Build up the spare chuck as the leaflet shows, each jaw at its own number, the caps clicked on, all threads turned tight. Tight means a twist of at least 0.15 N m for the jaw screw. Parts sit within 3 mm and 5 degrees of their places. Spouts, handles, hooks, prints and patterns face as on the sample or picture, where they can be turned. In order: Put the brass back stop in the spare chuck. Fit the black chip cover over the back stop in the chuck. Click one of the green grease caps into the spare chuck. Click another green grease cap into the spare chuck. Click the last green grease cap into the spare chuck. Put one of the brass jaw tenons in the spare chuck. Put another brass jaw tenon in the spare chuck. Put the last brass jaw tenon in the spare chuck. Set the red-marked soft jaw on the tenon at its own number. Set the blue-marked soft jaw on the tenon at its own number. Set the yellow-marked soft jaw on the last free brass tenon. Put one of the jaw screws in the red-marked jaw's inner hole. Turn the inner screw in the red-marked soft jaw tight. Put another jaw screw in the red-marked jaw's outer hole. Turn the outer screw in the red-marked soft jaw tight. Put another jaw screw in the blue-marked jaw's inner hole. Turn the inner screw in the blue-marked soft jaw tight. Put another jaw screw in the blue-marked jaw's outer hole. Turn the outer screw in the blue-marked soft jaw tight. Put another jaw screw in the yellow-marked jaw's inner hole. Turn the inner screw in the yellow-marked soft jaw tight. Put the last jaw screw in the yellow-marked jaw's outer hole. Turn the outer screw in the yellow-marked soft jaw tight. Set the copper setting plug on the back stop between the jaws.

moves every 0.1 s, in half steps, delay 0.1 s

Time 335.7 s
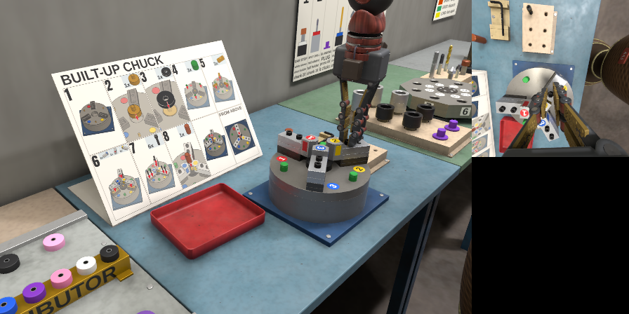C528 R560590442500600500571500429013e614441401

R506496495500604500510
R505494496500558500504
R502496499500494500500
R502496504500430500500
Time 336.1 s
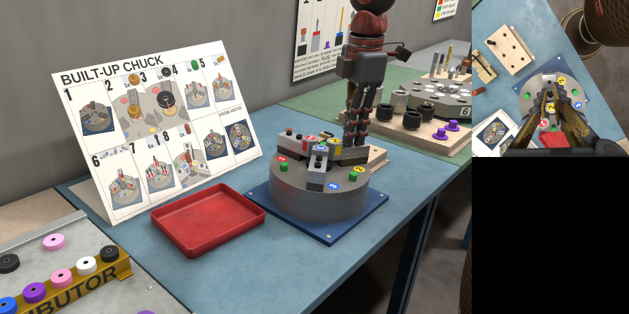C528 R560590441500600500520500402015e615440401

R500496504500388500500
R498498505500372500500
R497498504500396500493
R499498503500440500500
